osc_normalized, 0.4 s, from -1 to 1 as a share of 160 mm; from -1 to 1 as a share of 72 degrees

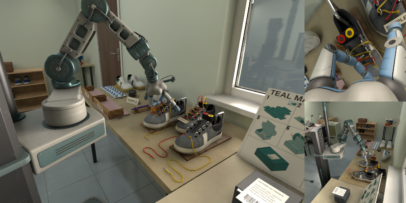R 514 -117 111, 39 -4 -92, -91 14 -39, 0, tips 0 -7 128, 114 0 146, 0 8 128, -114 0 147. Base. Camera -229 -583 456, 77 54 -35, 58 -82 0

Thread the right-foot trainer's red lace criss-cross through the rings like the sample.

[0.020, -0.019, -0.113, -0.017, -0.018, 0.025, 1.00, 0.000, 0.006, -0.008, -0.048, 0.000, 0.029, 0.000, -0.010, -0.013, 0.039, 0.000, 0.024, 0.000, 0.000, 0.000]
